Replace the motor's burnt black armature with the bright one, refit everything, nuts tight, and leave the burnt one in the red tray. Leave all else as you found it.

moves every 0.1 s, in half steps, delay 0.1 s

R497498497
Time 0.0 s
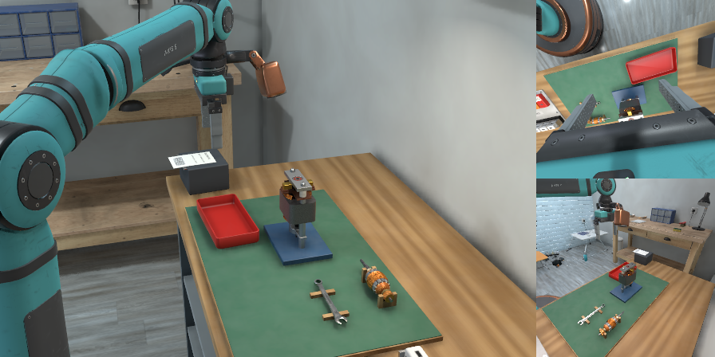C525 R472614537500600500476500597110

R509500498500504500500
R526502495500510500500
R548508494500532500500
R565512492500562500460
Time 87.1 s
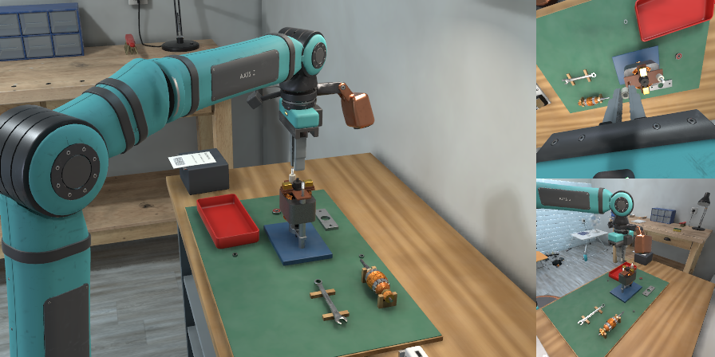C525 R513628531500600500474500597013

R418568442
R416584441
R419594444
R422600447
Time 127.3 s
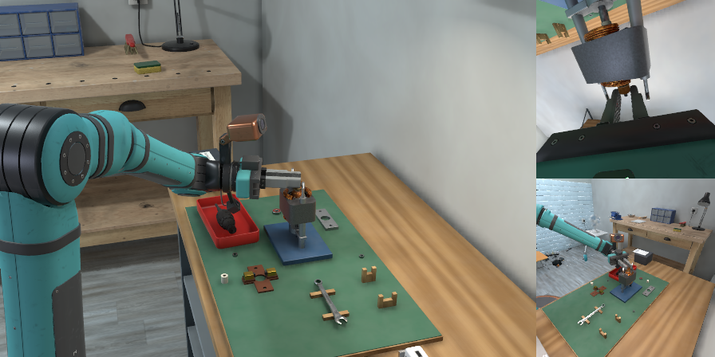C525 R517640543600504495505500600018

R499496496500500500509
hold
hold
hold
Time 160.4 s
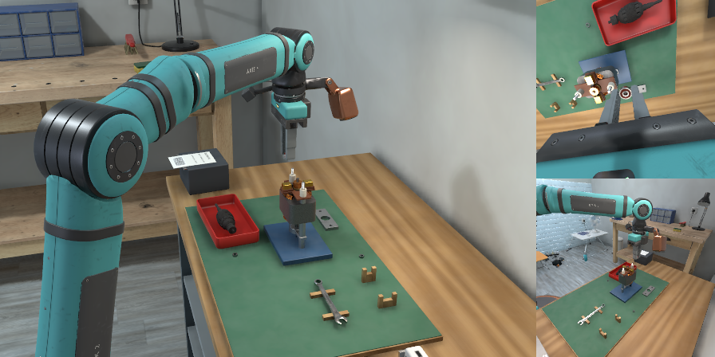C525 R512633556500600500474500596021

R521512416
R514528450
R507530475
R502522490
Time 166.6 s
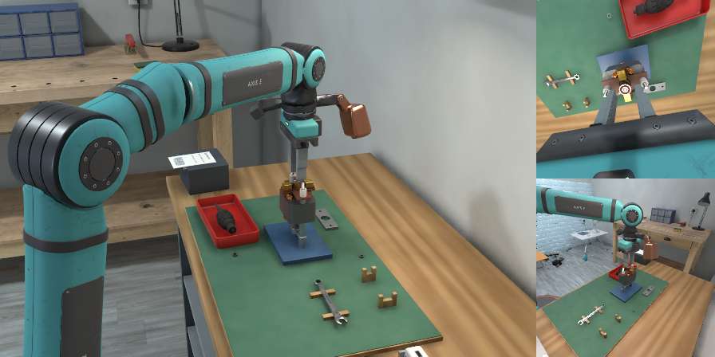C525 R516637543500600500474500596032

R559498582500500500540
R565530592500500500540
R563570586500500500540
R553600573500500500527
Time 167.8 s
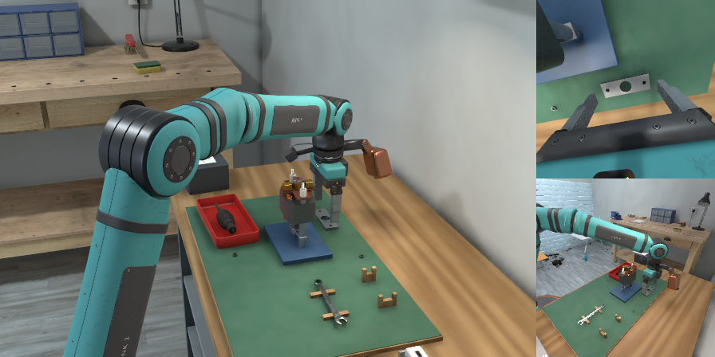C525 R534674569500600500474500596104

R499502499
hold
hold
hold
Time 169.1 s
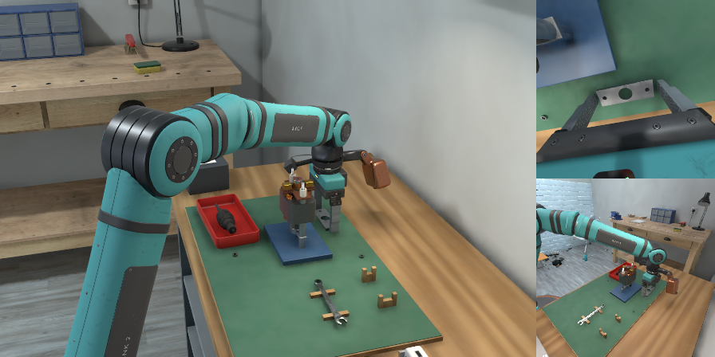C525 R533680569500600500474500596104

R499496499500500500460
R499496499500500500490
R499496499500500500490
R499496499500500500490
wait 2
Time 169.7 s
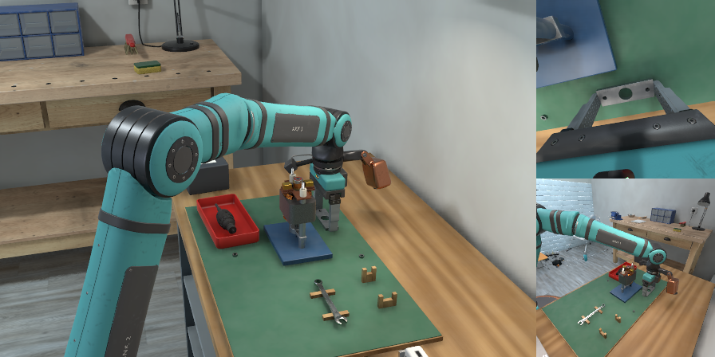C525 R534680569500600500474500596091

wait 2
R500480497
R499460496
R497426494
R493400493
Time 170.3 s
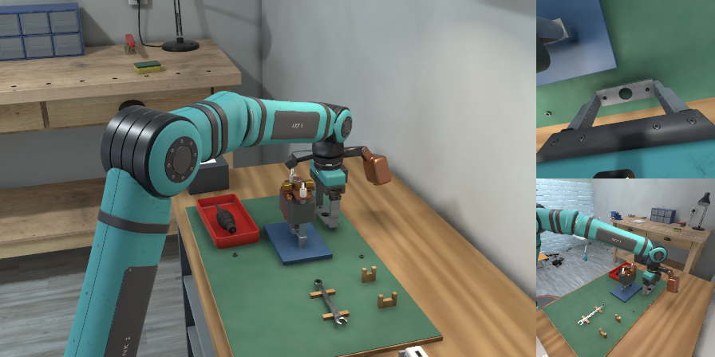C525 R534676569500600500474500596091

R489378485
R484368479
R477364466
R469366458
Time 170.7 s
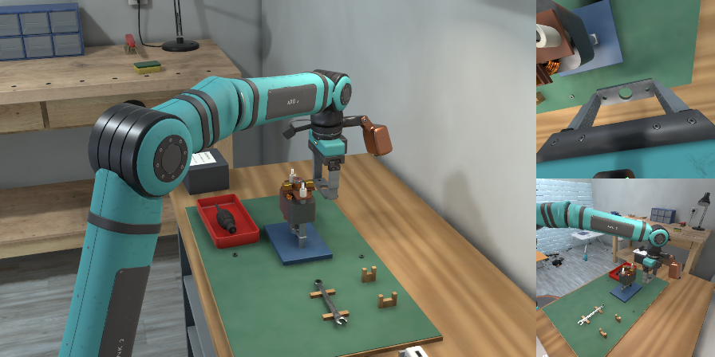C525 R532655566500600500474500596091

R459376440
R449390430
R441416418
R440442414
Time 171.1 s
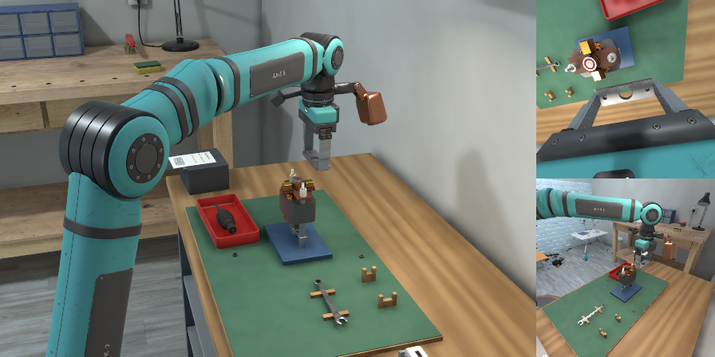C525 R525634556500600500474500596091

R447482424
R460512442
R475530466
R488530484
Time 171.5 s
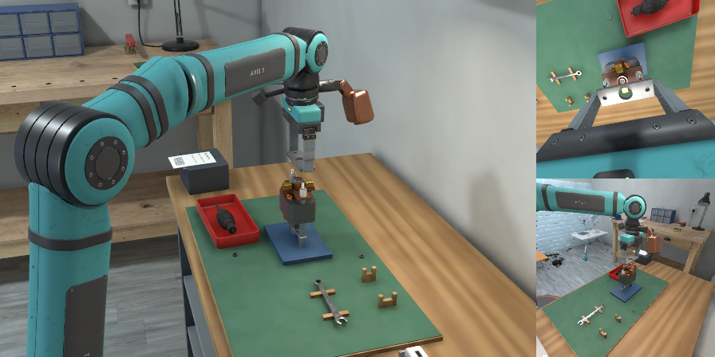C525 R516632544500600500474500596091

R495520494
R500510497
hold
hold
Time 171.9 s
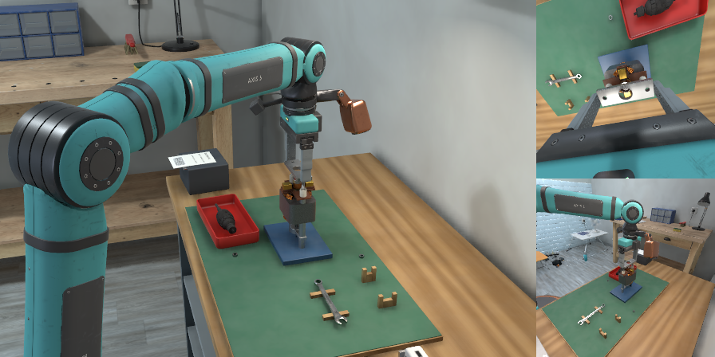C525 R515636543500600500474500596091

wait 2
R497500497
R497506497
R497510497
R499510499
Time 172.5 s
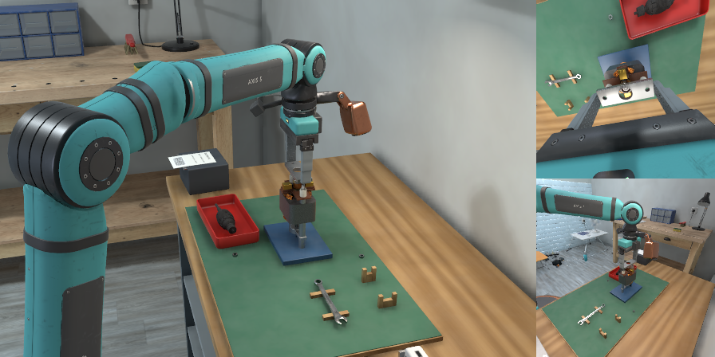C525 R515637542500600500474500596091

R499510499
R499508499
R499506499
R499502499
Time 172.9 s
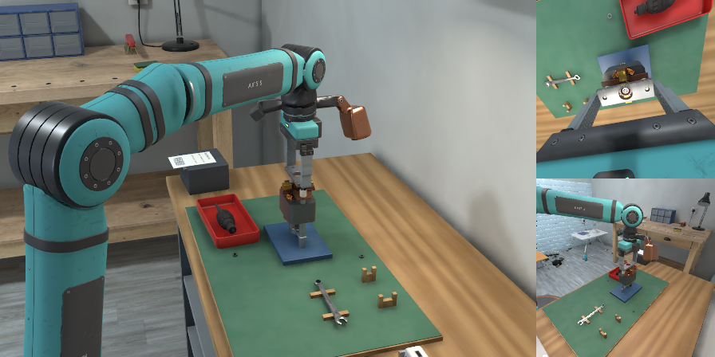C525 R515639543500600500474500596091

R497502497
hold
R497502497
R499506499
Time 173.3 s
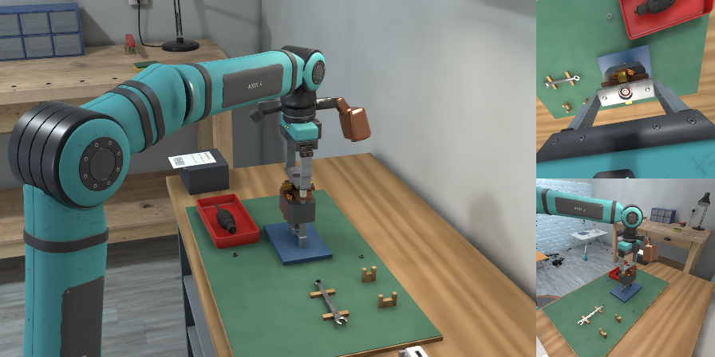C525 R515639543500600500474500596091

R499496499
hold
hold
hold
hold
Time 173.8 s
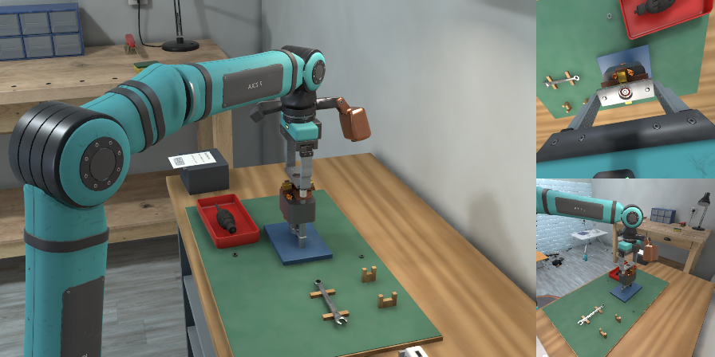C525 R515639543500600500474500596091

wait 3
R500496497
R500494497
hold
R499498499
R499500499
R499502499
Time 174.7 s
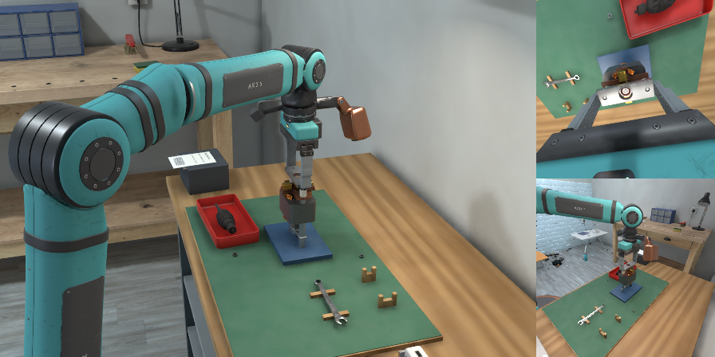C525 R515639543500600500474500596091

hold
R497502497
R497504497
R497506497
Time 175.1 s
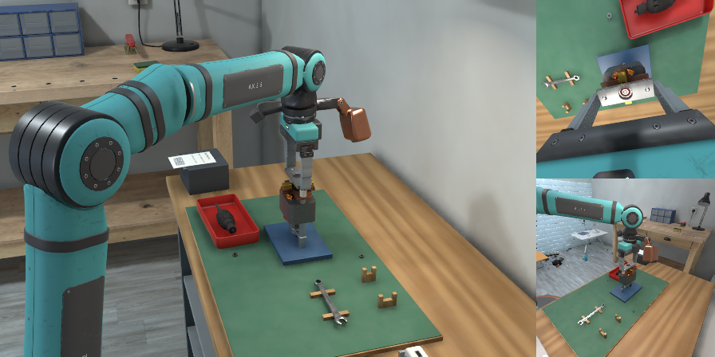C525 R515640543500600500474500596091

R499506499
hold
hold
R499496499
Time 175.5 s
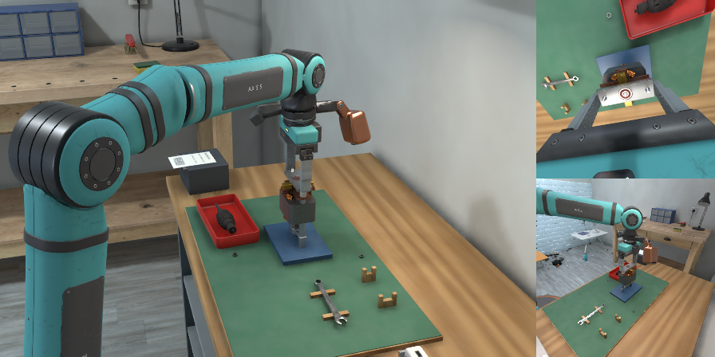C525 R515641543500600500474500596091

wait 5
R499496496500500500513
hold
hold
hold
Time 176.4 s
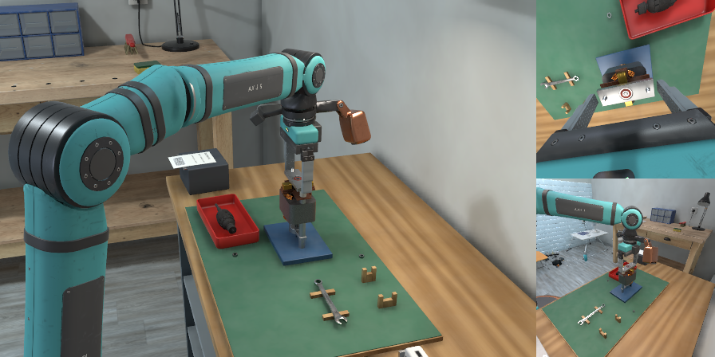C525 R515641542500600499474501596104

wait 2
R499482499
R500466497
R506452495503498500500
R517448489503494500500
R542442481500478500500
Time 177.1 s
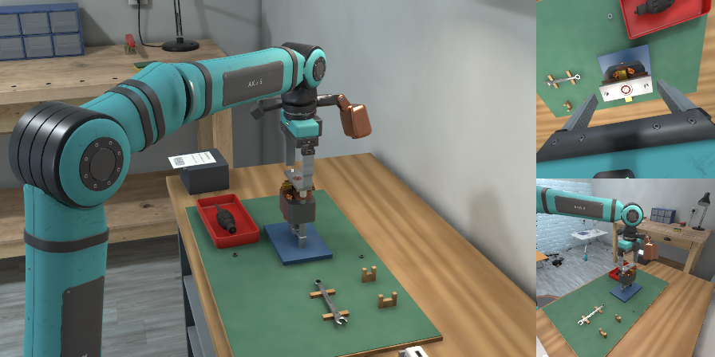C525 R516637542500600500473500596104

R567440469500458500460
R588452460500434500460
R598472453500418500460
R597512455500408500460
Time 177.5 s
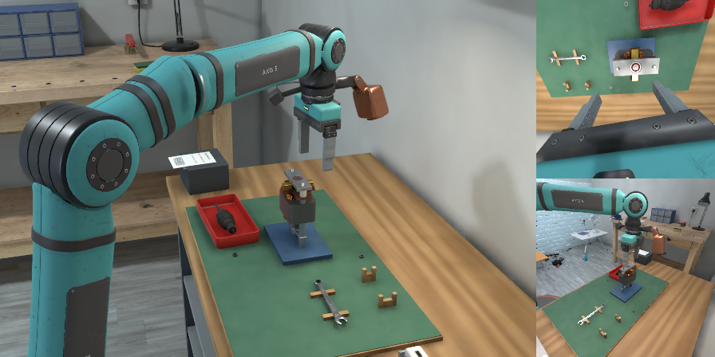C525 R526627538500600500453500588079

R588548460499404499460
R571580468501404499500
R552598474501402499500
R536610480501402499500
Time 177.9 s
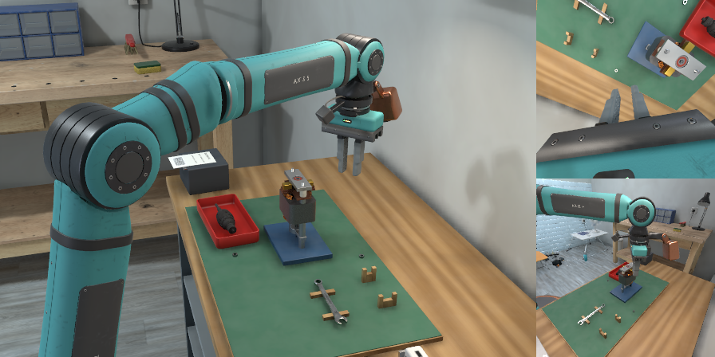C525 R542634532500600500412500548021

R528616486499402499500
R519620491499406499500
R512620492500412500500
R506610495500434500500
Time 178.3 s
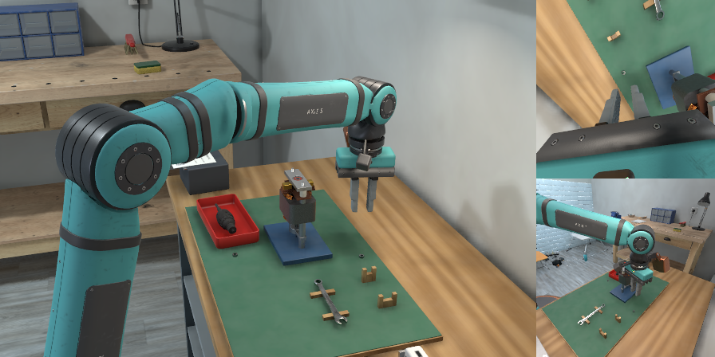C525 R548654529500600500401500490021

R503596494500456500500
R500570497
R500544497501492499500
R497520497
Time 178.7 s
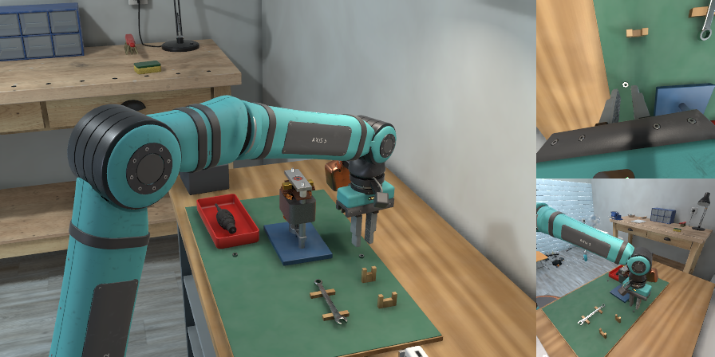C525 R549673529500600499409500458021

R499508499
hold
R499500499
hold
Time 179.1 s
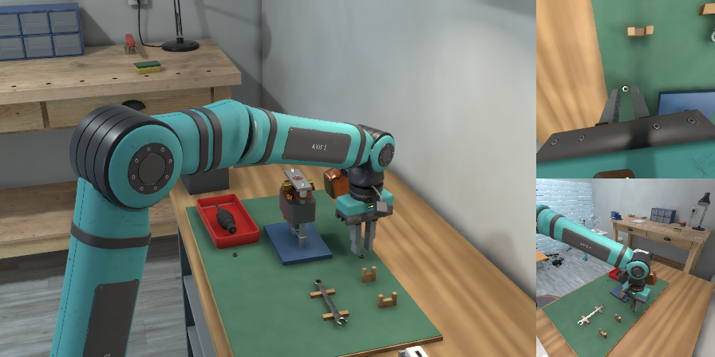C525 R549676529501600500409501458021

hold
R499504499
R499512499
R500516497
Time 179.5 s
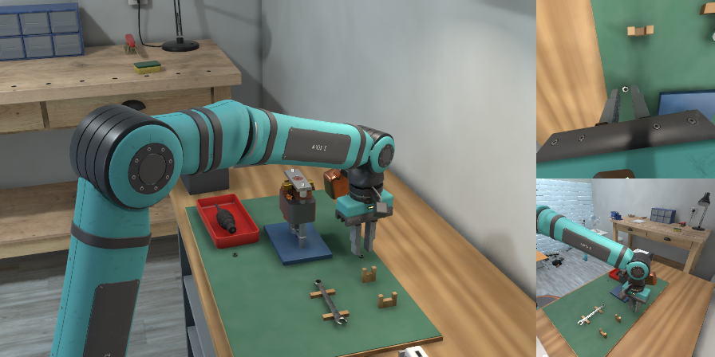C525 R549677529501600500409501458021

R500514497
hold
R499502499
hold
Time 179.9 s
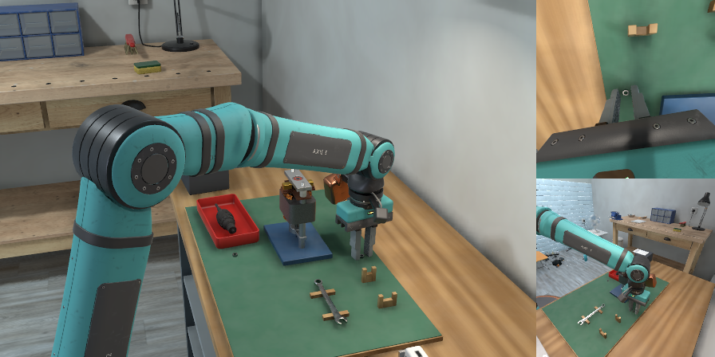C525 R549679529501600500409501458021

R497498497500500500479
hold
hold
R499496499
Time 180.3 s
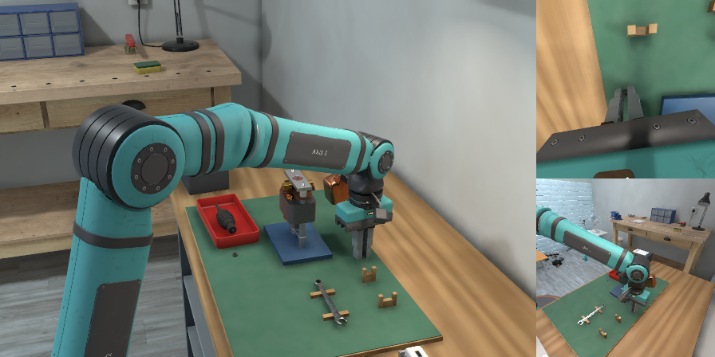C525 R549680529500600500409500458009

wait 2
R499478499
R499456499501496501500
R499420499501486501500
R497392497500472500500
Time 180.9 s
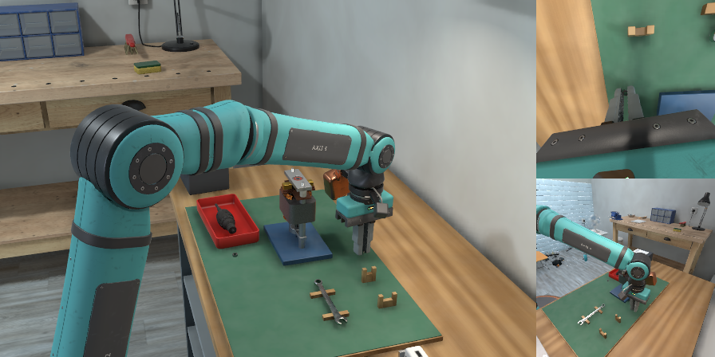C525 R549675529500600500410500456009

R496370498500452500500
R493360498500434500500
R492356500500420500500
R486354499500414500500
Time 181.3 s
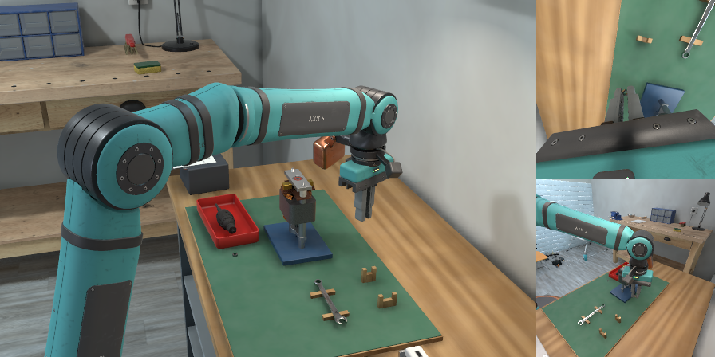C525 R549653529500600501428500431009

R482356501500414500500
R472358502499414501500
R456366505497414500500
R437380508499414499500
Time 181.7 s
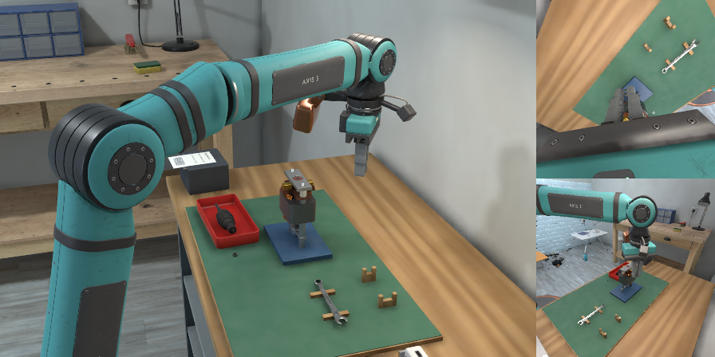C525 R545628529500600500473500404009

R414416513500418500500
R400458515500422500500
R393512516500426500500
R400554515500430500500
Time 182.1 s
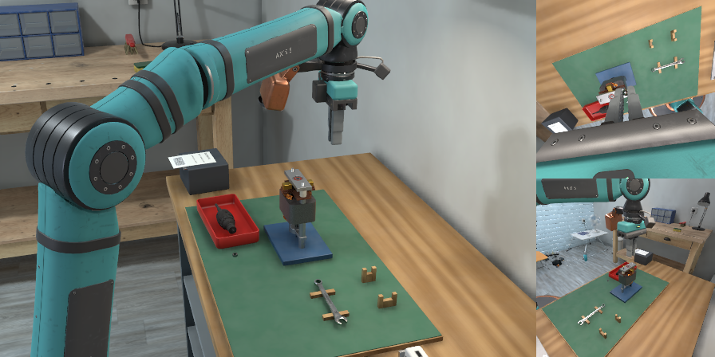C525 R530615532500600500523500403009

R426586511500444500500
R453598505500462503500
R477582502500480503500
R490556498
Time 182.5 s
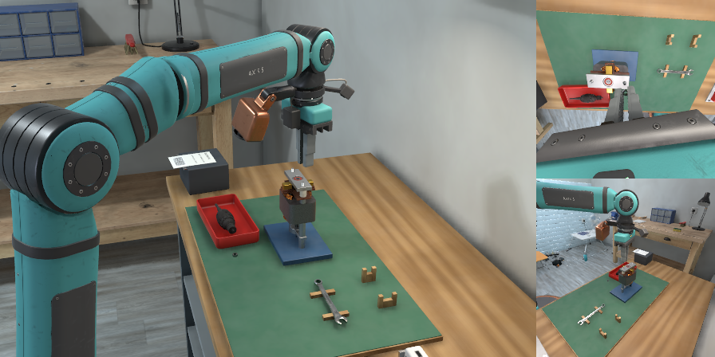C525 R518630534500600500553500415009

R496528498
R497512497
R499502499501500499500
hold
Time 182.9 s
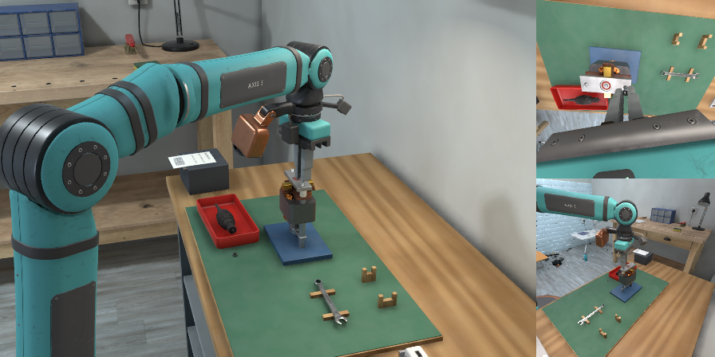C525 R518636534500600500555500416009

hold
hold
R500502497
R500508497
R499512496
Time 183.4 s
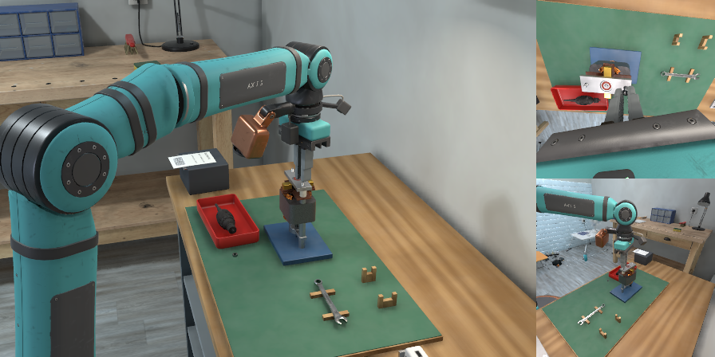C525 R518636534500600500555500416009

R497512497
hold
R499502499
hold
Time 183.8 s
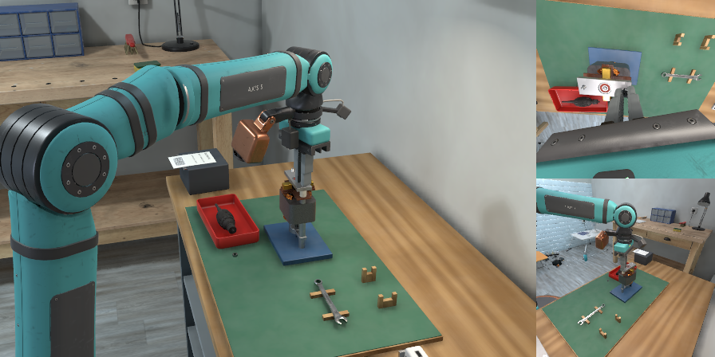C525 R518638534500600500555500416009

hold
R497498497500544500500
R497498497500590500500
R499498499500624500500
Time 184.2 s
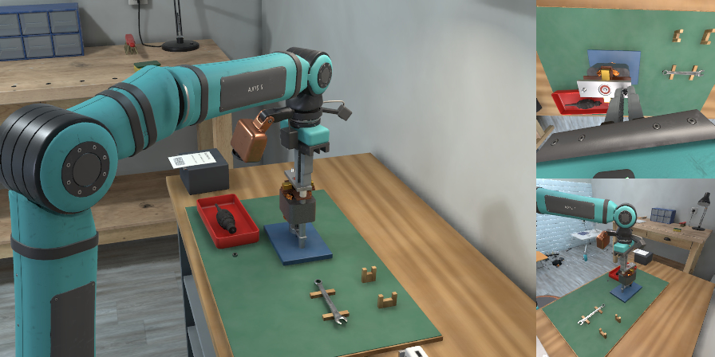C525 R518638534500600500543500410009

R499498499500632500500
R499498499500632500500
R499498499501632501500
R499498499503632500500
